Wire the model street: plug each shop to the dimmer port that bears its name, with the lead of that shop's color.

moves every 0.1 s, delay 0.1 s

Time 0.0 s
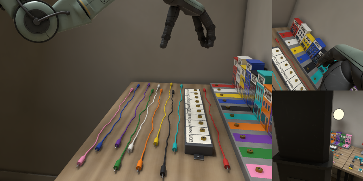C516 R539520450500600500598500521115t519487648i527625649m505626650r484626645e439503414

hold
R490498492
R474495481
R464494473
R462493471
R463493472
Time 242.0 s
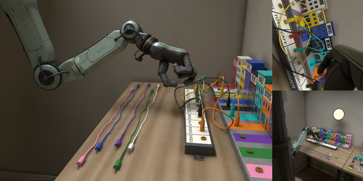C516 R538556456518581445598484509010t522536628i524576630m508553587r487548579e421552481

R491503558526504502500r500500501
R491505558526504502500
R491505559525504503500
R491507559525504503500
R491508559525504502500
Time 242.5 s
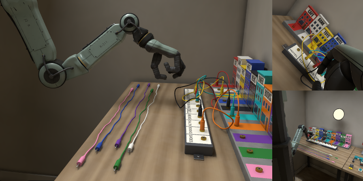C516 R533559490513598486599486494009t522536628i524576630m508552589r487549580e423551485

R491510559524503502500
R491513558523503502500
R491517558522503502500
R491521555520503502500
R493529545514502501500
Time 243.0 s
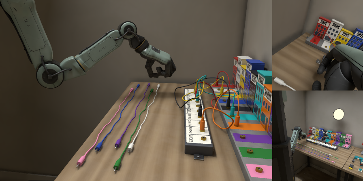C516 R529567525510596527598494484009t522536628i524576630m508552589r487549580e419553488

R495534532508501501500
R497523517505501500500
hold
hold
hold
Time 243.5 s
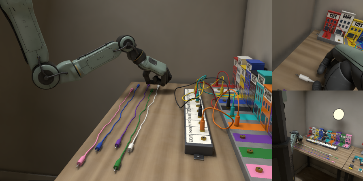C516 R527577537510592538598497481009t522536628i524576630m508552589r487549580e414554488

R502504510
R504508518
R504510517
R503511511
R501511506
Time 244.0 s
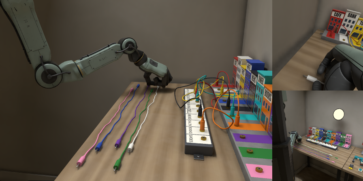C516 R528581543510592538598497481009t522536628i524576630m508552589r487549580e415553490

R500511502
R500507501
hold
Rt500500501
Rt500500502
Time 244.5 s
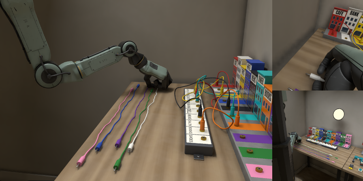C516 R528584544510592538598497481009t522537627i524576630m508552589r487549580e415553490

R500504500
hold
Rt500503501i500496500
Rt500504501i500495500
hold
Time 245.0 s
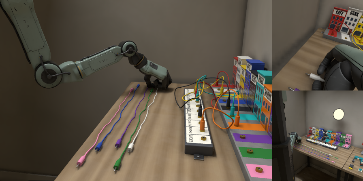C516 R528583544510592538598497481006t523538628i524574630m508552589r487549580e415553490

Ri501495500
Ri500495500
Ri500495500
Rt499503500i500495500
Rt499500500i500499499
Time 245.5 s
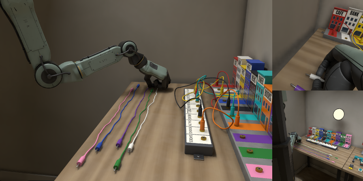C516 R528583544510592538598497481000t523540628i524568631m508552589r487549580e415553490

Rt500504499i501496498m500500498r500500498
Rt500508497i501493496m500500496r500500496
Rt500509497i501491496
Rm500500496r500500496
R501498499m500500496r500500497
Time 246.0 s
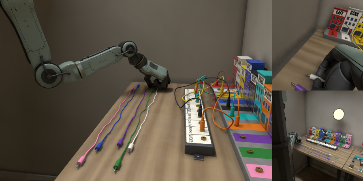C516 R528584544510592538598497481000t523541628i525565630m508552586r487549576e415553490

R501490499t500509497m500500496r500500497
R502476495496499499500t500507498i501493497m500500496r500501497
R502464489490498498500t500505499i501496498m500500496r500501497
R505460478483497498500i501495498m500500496r500501497
R509461466478495498500t501506497i501494497r500501497
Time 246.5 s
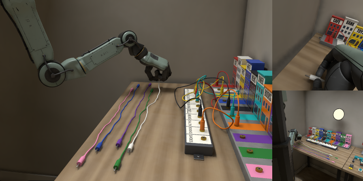C516 R529572540511595528598493484000t522542629i525566631m508553579r487550571e418552492

R511466457476495498500t501507497m500501498
R511474453476495498500t501508496i501493496r500501498
R511480452476495498500i502492495m500501499r500501499
R511484453475495497500t502509496i502491495
R511488453475495497500
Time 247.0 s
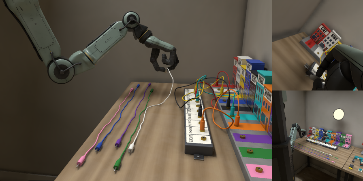C516 R535557514514598486599485498000t522542629i525566631m508554576r487551568e427549493

R511489454476495497500t501509496
R511490454476495497500
R511492454475495497500
R511493453475495497500
R511494452476495497500
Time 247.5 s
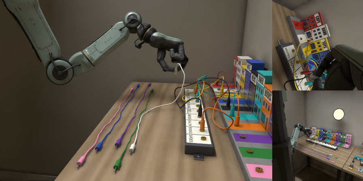C516 R541551486522581445597484516000t522542629i525565631m508554576r487551568e428550490

R512497450476495497500
R514500449476495497500
R521512456477495497500
R529527468478495496500
R525536483484496497500
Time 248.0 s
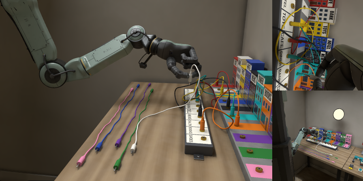C516 R551551458531548418595490530000t522542629i525565631m508554576r487551568e424551485

R513537495493498499500
R504525500
R500511501500499499500
hold
Rt501507497i501494497m500500499r500501499
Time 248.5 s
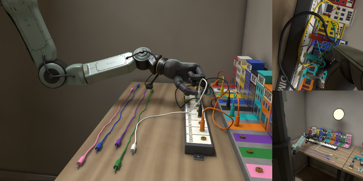C516 R556563455534538414594492534000t522542629i525565631m508554576r487551568e424551484

Rt500505498i500495498
Rm500500501r499500500
Rm500500501r500499501
Rt501505498
hold
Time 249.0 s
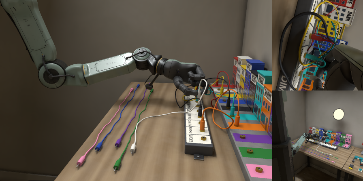C516 R556564455535539414594492534000t522542629i525566631m508554576r486551568e423551484

Rt501506498
R500502500501500500500t501508497i501492496m500500501
R500504501502500499500t501509496i502491495m499500500
R500505501t501509496
R500504500m500500499
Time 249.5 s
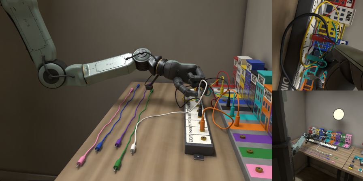C516 R556565456535540415594491534000t522542629i525565631m508554577r487551568e423551484

R500504500
R500504500
R500503500
R500503500
hold
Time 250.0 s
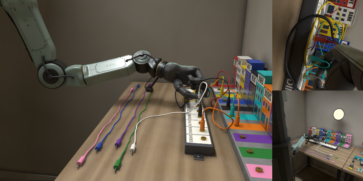C516 R556567456535540415594491534000t522542629i525565631m508554576r487551568e423552484

Rt502510495i502490494r500501499
Rt502512494i502489493
Rt502514493i502487492
Rt503516492i502485491
Rt502515492i502486491
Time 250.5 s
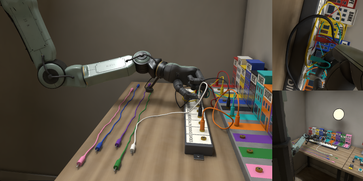C516 R556567456535540415594491534000t521542629i525565631m508554576r487552567e423552484

R500502500500500498500t503520489i504482488
R500506500501500497500t504523487i505479485
R500510500501500497500t504521489i504480487
R500512499t505523487i505478485
R501512499t505525485i505476483
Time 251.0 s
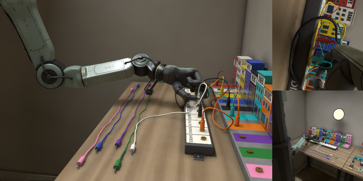C516 R556569456537539415593487534000t520542629i525566632m508554576r487552567e422552484

R500514500
R500513500t507525485
R500512499i505476482
R500508500
R500505500
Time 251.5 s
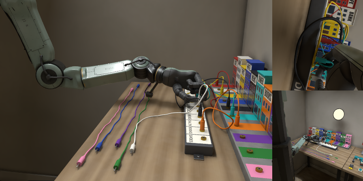C516 R556570456537539416593486534000t517543629i525565632m508554576r487552567e422552484

R500503500
hold
hold
hold
R500502500t507523487i504479485m500500501r500499501
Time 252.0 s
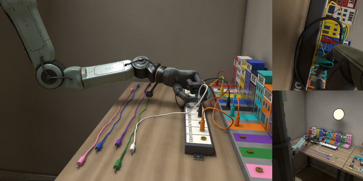C516 R556570456537540416593486534000t518543629i525565632m508554576r487552567e422552484

R500499501t506512493i502491492m500499506r500498505
R498494506t504499499i499505498m500499510r500497509
R495487510500500500500t503494500i498511499m500501509r500500508
R491475511505502501500t502493500i498511499m500501509r500499507
R486468506510504502500i498509500m500499506r500499505
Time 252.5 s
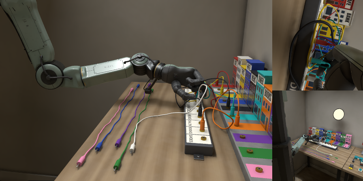C516 R554567458536541416593487533004t522540628i524573630m508553586r487550576e421552484

R481472490514505503500i499505500m500500502
R478481476515505504500t500500501i500501500m500499500
R486490481510503502500t500501500i500498500
R495496493
hold
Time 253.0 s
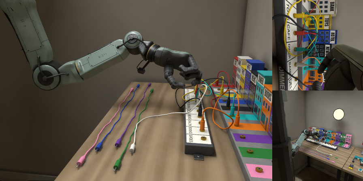C516 R545557453529559425596484524009t522536629i523578630m508552590r487548580e419553482

hold
Ri500500501
R500500499t500496505i499504507
Rt500483516i497519517
Rt499466520i496536518
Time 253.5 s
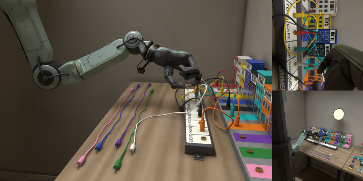C516 R545556453528559425596484524012t522534632i523580635m508552590r487548580e419553482

Rt499462514i498537510
Rt499469503i500527500
Rt498484498
Rt498492498
hold
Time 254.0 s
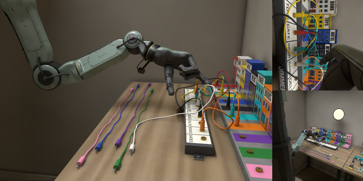C516 R545556453528559425596484524079t520490648i520624649m508552590r487548580e419553482

hold
hold
hold
R495501493500501500500t500502501i499492502
R489502487500502500500t500505501i499489502
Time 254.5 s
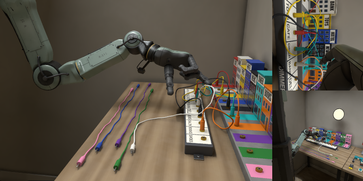C516 R545556452528559424596484524082t519487648i520625648m508552590r487548580e419553482

R487502484500502501500t500508501i500487501
R487501484t500510501i500488500
R487501484499502500500t500509501i500489500
R486501484499503500500t500506500i500490500
R486501482499504501500t500504499i500490500
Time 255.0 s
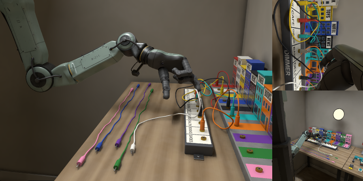C516 R538557444525559423597485520059t519500651i519605650m508552590r487548580e414554481

R485502481499504501500t500503498i500489500
R485501481499504501500t500506499i500489500
R485501481499505501500t500509500i500489500
R485501482499505501500t500510500i501489500
R485501481498505501500t500511500i501489500
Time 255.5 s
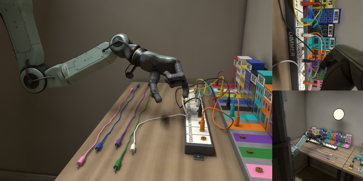C516 R529558433518558421598487513042t519509649i519588650m508552590r487548580e409555480

R485501481498505502500t500511500i501489500
R485502481499505502500t500511500i500495500
R485502482499505501500t500511500i500496500
R485502482499504501500t500511500
R485502481499504501500t500511500
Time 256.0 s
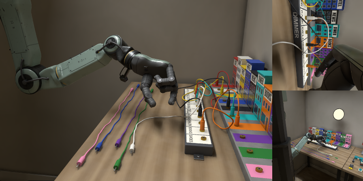C516 R520559423509557418599490504020t519526649i521577650m508552590r487548580e405555479

R485502481498505501500t500504499i501494499r500500499
R485502482498505501500t501518495i503481494m500500497r500500497
R485502481499505501500t500502500i500501500m499500500r500499500
R485503481499505501500t500501501r500500501
R486504481499504501500
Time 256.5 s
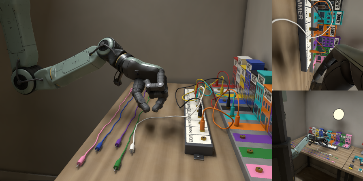C516 R511560412501555417600491496002t520539647i522568648m508552589r487548579e402556479

R486505482499504501500
R485506482499504501500
R487508484499503501500
R489510487499503501500
R491512489
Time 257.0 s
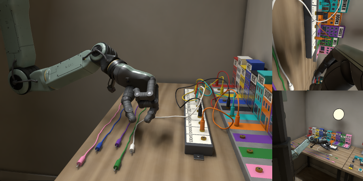C516 R503564402495554416599493489008t519537648i521575650m507552590r487548580e398556479

R493513491499501500500
R493515492
R493514493500501500500
R496508496
hold
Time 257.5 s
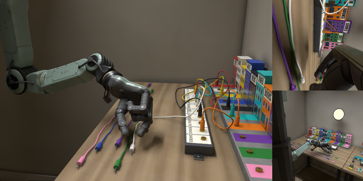C516 R499571398492553416599493487008t519537648i521575650m507552590r487548580e395556480

hold
R500500500
R500501500
R499508499499498500500
R499514499499496500500
R499515500500496500500
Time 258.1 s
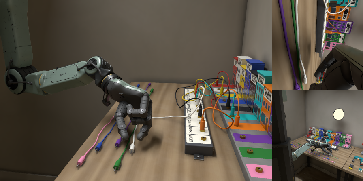C516 R499574397494553415599493489008t519537648i521575650m507552590r487548580e394556481

R501512500
R507507499
R513502499
R509502500
R501504500
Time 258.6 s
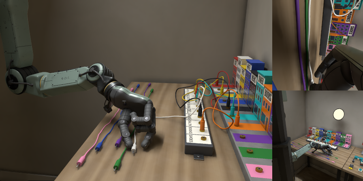C516 R502578397496553415599493491008t519536649i521575650m507552590r487548580e395556480

R497506500
R498506500
R500505500
hold
Rt504499501
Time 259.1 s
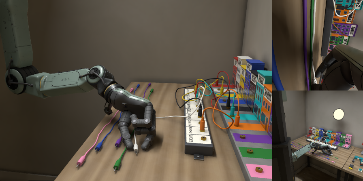C516 R502580397496552415599493491007t517537648i521575650m507552590r487548580e395556480

hold
Rt503501500i500499500
Rt503505500i501496500
hold
Ri501495500
Rt502505500i500494500
Rt502505500i501494500
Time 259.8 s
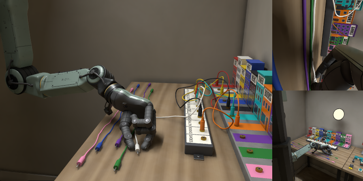C516 R502580397497552415599493492003t517540649i521573651m507552590r487548580e395556480

Rt502505500i501492499
R499504499500500501500t502505500i501491499
Rt502503499i501493498
Rt502508497i502488496m501500498r500500498
Rt503514495i503483494m501500496r500500496
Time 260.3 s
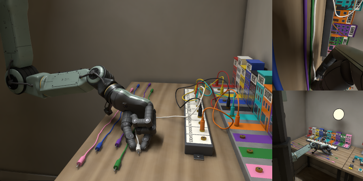C516 R502580397497552415599493492000t518544649i521571652m507552590r487548580e395556480

Rt503515495i504481493
R498503500i503481493m500500496r500500496
R499496501m500500496r500500497
R500486502502501500500m500500496r500500497
R506472508504502498500t502512496i503484495m500500496r500501497
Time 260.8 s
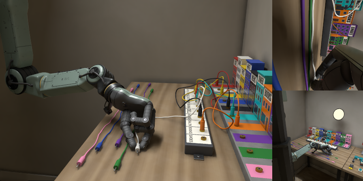C516 R502578397496553415599493492000t519545648i521569651m508552583r487548574e395556480

R511463516508503497500t501508498i502489497m500500496r500501497
R519461528512506495500t501509497i502488496m500500496r500501497
R527464539515507493500t502511496i502486495m500500497r500501497
R532470545517508493500t502514496i502485495m500501497
R533476548518508492500t502516495i502484494r500501498
